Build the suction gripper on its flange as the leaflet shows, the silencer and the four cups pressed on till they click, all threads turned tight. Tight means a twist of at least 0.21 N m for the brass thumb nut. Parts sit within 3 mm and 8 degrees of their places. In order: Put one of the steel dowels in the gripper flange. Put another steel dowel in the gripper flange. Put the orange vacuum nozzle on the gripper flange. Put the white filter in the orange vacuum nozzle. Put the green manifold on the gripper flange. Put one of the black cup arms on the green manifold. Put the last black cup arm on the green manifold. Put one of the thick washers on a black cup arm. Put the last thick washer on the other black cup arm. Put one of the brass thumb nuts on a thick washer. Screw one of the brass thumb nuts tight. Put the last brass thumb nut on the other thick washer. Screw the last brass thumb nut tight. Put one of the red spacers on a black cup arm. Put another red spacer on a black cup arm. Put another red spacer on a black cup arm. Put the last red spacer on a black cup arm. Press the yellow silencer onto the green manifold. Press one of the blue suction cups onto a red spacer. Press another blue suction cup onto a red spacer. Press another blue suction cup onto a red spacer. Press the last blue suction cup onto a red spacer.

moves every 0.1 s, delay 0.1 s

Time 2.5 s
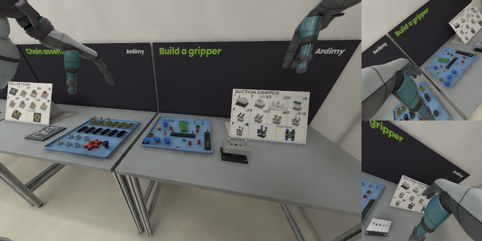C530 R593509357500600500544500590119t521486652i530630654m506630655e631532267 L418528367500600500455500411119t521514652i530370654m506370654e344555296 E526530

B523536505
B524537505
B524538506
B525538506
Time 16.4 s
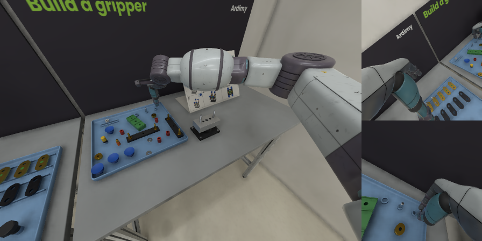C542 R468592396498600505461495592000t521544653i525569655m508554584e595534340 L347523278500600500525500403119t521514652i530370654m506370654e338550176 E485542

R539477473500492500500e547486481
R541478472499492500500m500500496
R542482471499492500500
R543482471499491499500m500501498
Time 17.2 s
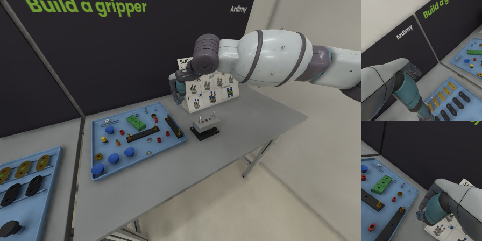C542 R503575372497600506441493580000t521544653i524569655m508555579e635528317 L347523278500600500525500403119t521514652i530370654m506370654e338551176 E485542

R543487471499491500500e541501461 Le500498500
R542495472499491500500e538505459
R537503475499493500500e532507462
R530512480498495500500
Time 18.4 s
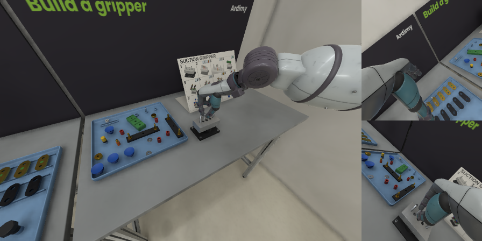C542 R528582355497600504428495569000t521544653i524569655m508555579e657535293 L347523278500600500525500403119t521514652i530370654m506370654e338550176 E485542

hold
hold
hold
hold
R499501500499500500500
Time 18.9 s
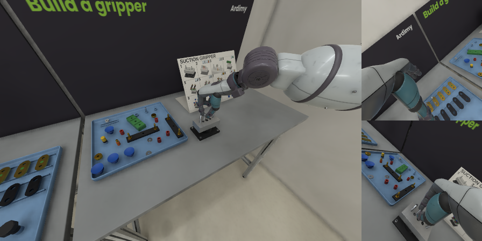C542 R528582355497600504428495569000t521544653i524569655m508555579e657535293 L347523278500600500525500403119t521514652i530370654m506370654e338550176 E485542

R498503499497500499500
R497504500
R498505500
R499505500499500500500
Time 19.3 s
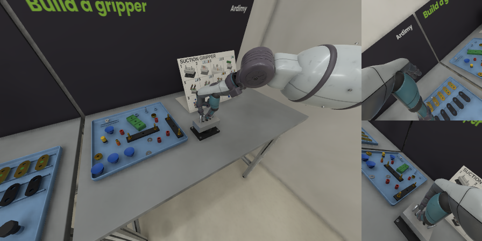C542 R528584354498600501428498569000t521544653i524569655m508555579e656535295 L347523278500600500525500403119t521514652i530370654m506370654e338550176 E485542

R500506500
R500505500
R500505500
hold
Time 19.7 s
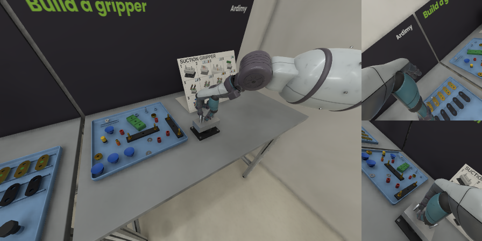C542 R527586354498600500428498569000t521544653i524569655m508555579e656535295 L347523278500600500525500403119t521514652i530370654m506370654e338550176 E485542

hold
hold
R500503500
R500506500
R500506500
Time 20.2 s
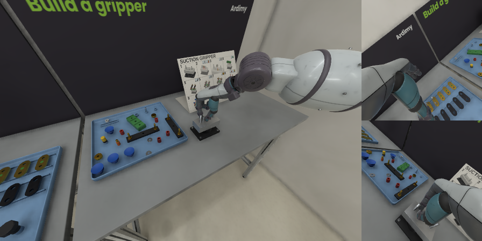C542 R528587354498600500428498569000t521544653i524569655m508555579e656536295 L347523278500600500525500403119t521514652i530370654m506370654e338550176 E485542

R500504500
R500502500
hold
hold
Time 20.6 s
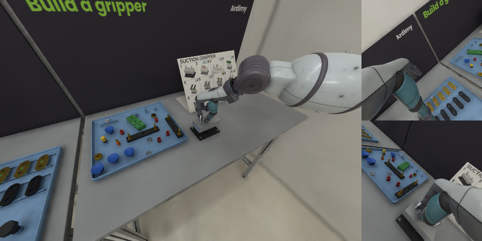C542 R528589354498600500428498569000t521544653i524569655m508555579e656536295 L347523278500600500525500403119t521514652i530370654m506370654e338550176 E485542

Rt502505499i501495499
Rt500501500i500499500
Rt500499500i500501500
hold
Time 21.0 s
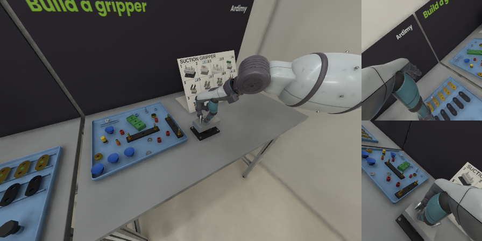C542 R528589354498600500428498569000t521543653i524570656m508555579e656536295 L347523278500600500525500403119t521514652i530370654m506370654e338550176 E485542

Rt500498500i500500499
Ri500501500
Rt500494500i499505499m500500501
Rt501493500i499508499m500499506
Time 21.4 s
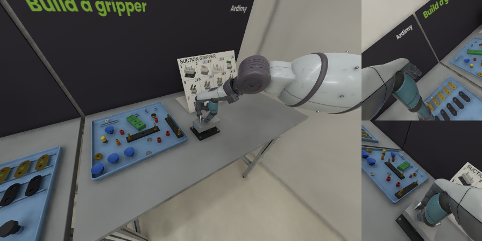C542 R528589354498600500428498569002t521542653i524572655m508555579e656536295 L347523278500600500525500403119t521514652i530370654m506370654e338550176 E485542

Rt501493500i499506500m500499505
Rt501494500m500499509
hold
Ri500499500m500500506
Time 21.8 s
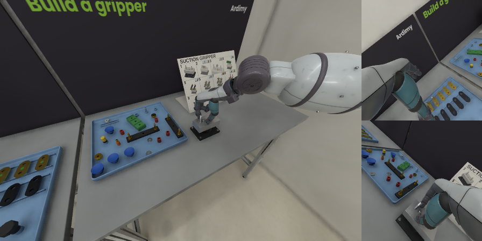C542 R528589354498600500428498569011t522535653i523578655m509554588e656536295 L347523278500600500525500403119t521514652i530370654m506370654e338550176 E485542

Rt500499501
Rt500500501m500500503
Rt500501501m500501502
R500497500t500502500i500501500
R500489500t500503500
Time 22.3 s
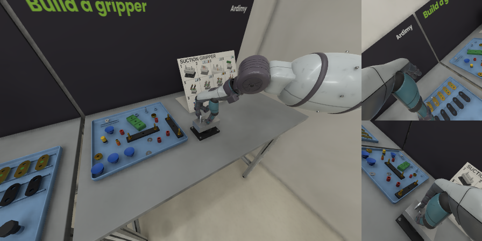C542 R528589354498600500428498569011t522535654i523578655m509554592e656536295 L347523278500600500525500403119t521514652i530370654m506370654e338550176 E485542

R498479502e499491502
R495471503501500500500e495488506
R486470507501500499500e488488516
R474475512502499498500e478488527
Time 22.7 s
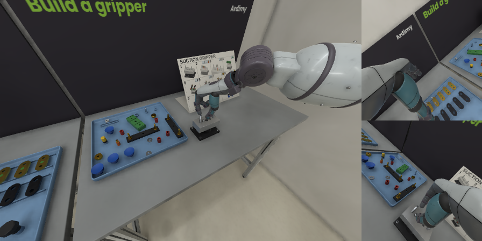C542 R526579355497600501428497569009t522538654i523579655m509555593e653532298 L347523279500600500525500403119t521514652i530370654m506370654e338551177 E485542

R464483518502499498500e469488536
R457492521503499498500e462490540
R453501522504498498500e459493540
R453506522504498497500e458494538
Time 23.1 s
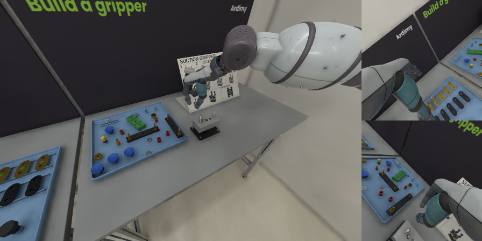C542 R508573364501600505426497567008t522538654i523579655m509555593e638527314 L347523278500600500525500403119t521514652i530370654m506370654e338550176 E485542

R454509522504499498500e456497536
R453511522504499498500e456499532
R453512522504498498500e454502530
R453511523505498498500e454501527
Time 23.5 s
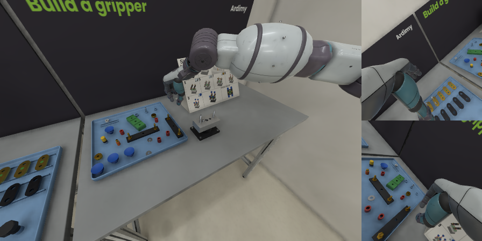C542 R490577373504599509425497566008t522538654i523579655m509555593e618526329 L347523278499600500525500403119t521514652i530370654m506370654e338550176 E485542

R454512523505499498500e455502524
R454513522505499498500e453502522
R455514521504498498500e455504519
R458514521504498499500e456505516
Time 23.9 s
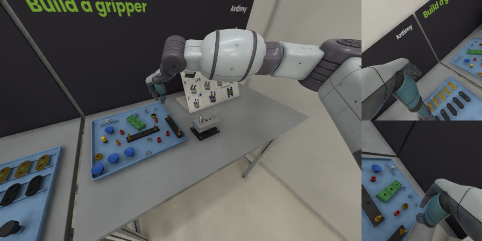C542 R470582383508599515423497564008t522538654i523579655m509555593e597527338 L347523278499600500525500403119t521514652i530370654m506370654e338550176 E485542

R463515519504499499500e463505512
R469517515504499499500
R476518511
R484519509503499500500
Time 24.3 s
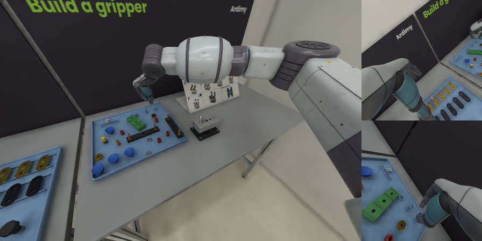C542 R455589390510598519422496562008t522538654i523579655m509555593e582531343 L347524279500600500525500403119t521514652i530370654m506370654e338551177 E485542

R491516506
R496513502
R499507500
R500504500
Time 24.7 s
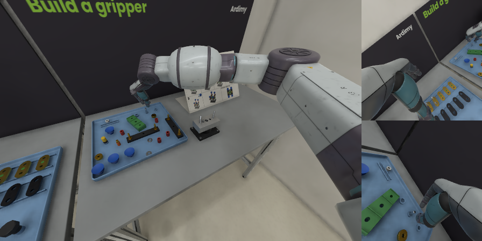C542 R451595392510597521421495562008t522538654i523579655m509555593e580534344 L347524279500600500525500403119t521514652i530370654m506370654e338551177 E485542

hold
hold
hold
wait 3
R499506499
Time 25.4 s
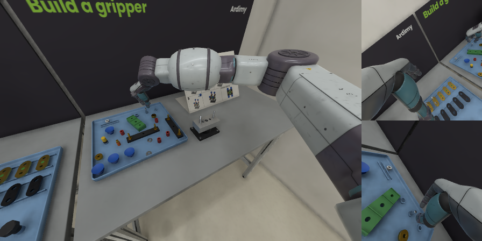C542 R451596392510597521421495562008t522538654i523579655m509555593e580534344 L347524279500600500525500403119t521514652i530370654m506370654e338551177 E485542

R498511498
R499514498e497503501
R500512500
R500509500
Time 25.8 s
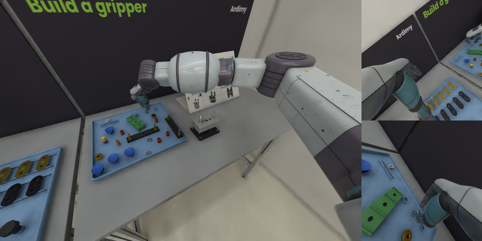C542 R451600392510597521421495562008t522538654i523579655m509555593e579535344 L347523279500600500525500403119t521514652i530370654m506370654e338550176 E485542

R500506500
hold
hold
hold
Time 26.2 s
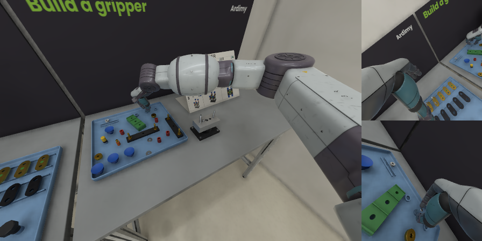C542 R451602392510597521421495562008t522538654i523579655m509555593e579536344 L347523278500600500525500403119t521514652i530370654m506370654e338550176 E485542

Rt499504500i500496500
Rt499506500i500495500
Ri501495500
Rt500506500i501494500
Rt500505500i500495500
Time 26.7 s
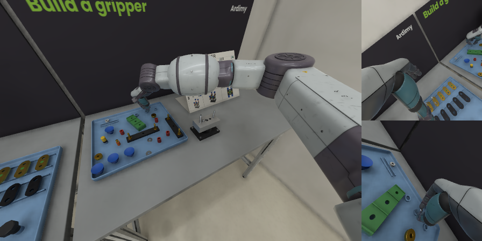C542 R451602392510597521421495562001t521543654i524574655m509555593e579536344 L347523278500600500525500403119t521514652i530370654m506370654e338550176 E485542

Rt500505500i500494500
Rt501503499i501496499
Rt501507497i501493497m500500497
Rt502511496i502489496m500499496
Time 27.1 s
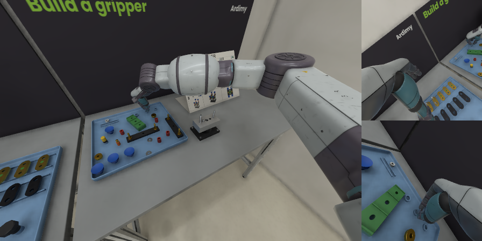C542 R451602392510597521421495562000t521545654i524571656m509555593e579536344 L347523278500600500525500403119t521514652i530370654m506370654e338550177 E485542

Rt501511496
R500496500t501511496i502489496m500500496
R500488500t501511497m500500496
R506481497m500500496
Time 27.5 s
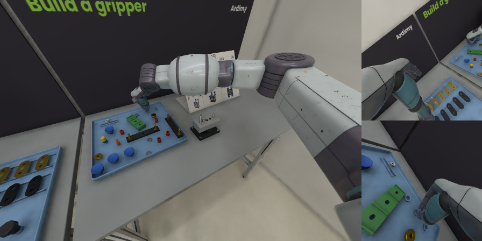C542 R451601392510597521421495562000t521546653i524571655m509554587e580535344 L347523278500600500525500403119t521514652i530370654m506370654e338550176 E485542

R516477493m500500496
R528478489e527486493
R538480485m500500496e538485489
R544482483
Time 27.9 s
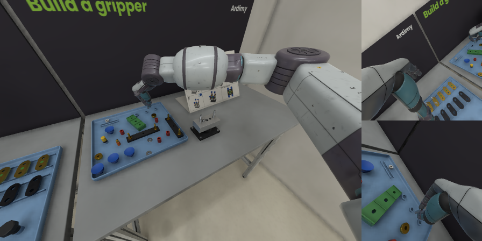C542 R459591388510597522421494562000t521546653i524571655m509554583e591530341 L347523278500600500525500403119t521514652i530370654m506370654e338550176 E485542

R547485482m500501497
R548488481
R548490481e547495478
R548491481e545495476
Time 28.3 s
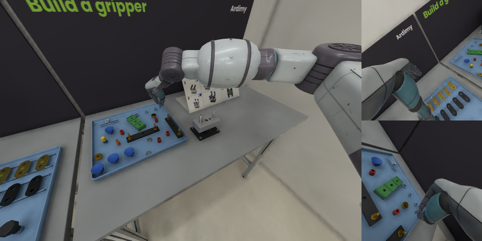C542 R479585380509597522421494561000t521546653i524571655m509555580e612529332 L347523279500600500525500403119t521514652i530370654m506370654e338551177 E485542

R548490481e544497474
R549490482e544498471
R549490481e544499469
R548489481e541500466
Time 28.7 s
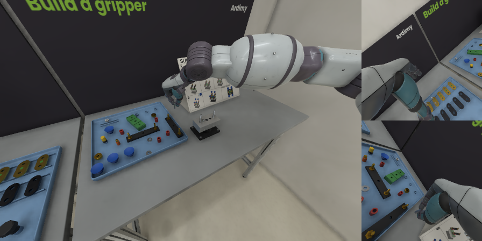C542 R500581372509597522421494562000t521546653i524571655m509555580e631527320 L347523278500600500525500403119t521514652i530370654m506370654e338550176 E485542

R548491481e541501463
R548493482e539502461
R546495482
R542498484
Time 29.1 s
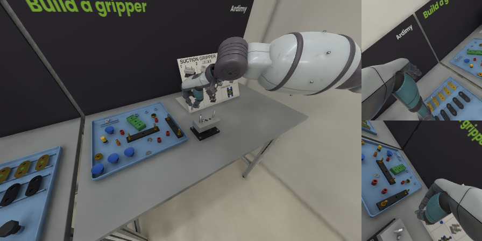C542 R523577364509597522421494561000t521546653i524571655m509555580e649529303 L347523279500600500525500403119t521514652i530370654m506370654e338551177 E485542

R536502486499501499500
R528508490
R519513493
R511514496
